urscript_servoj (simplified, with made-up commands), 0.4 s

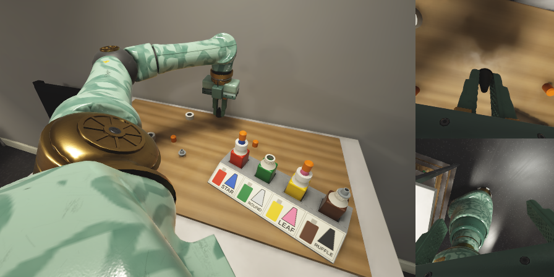R joints 144 70 -113 123 -109 122 -158, 366 -319 267, 0 1 -100, -22 -98 -1, 110. L joints 66 85 -59 87 121 -108 79, 411 576 101, 0 1 -100, 69 -73 -1, 16. Torso joints 314. Base. Head 63 42. Camera 113 75 497, 33 66 -67, 89 -45 0
right: servoj([2.5062, 1.2227, -1.9730, 2.1484, -1.8958, 2.1367, -2.7521])
right: rq_move(0)
left: servoj([1.1458, 1.4813, -1.0292, 1.5165, 2.1126, -1.8825, 1.3817])
left: rq_move(217)
set_torso([0.314])
set_base([0.000, 0.000, 0.0000])
set_head([1.1044, 0.7320])

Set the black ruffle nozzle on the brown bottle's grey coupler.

left: servoj([1.2459, 1.3881, -0.9999, 1.7469, 2.2280, -2.1077, 1.7049])
left: rq_move(226)
set_base([0.000, 0.000, 0.0001])
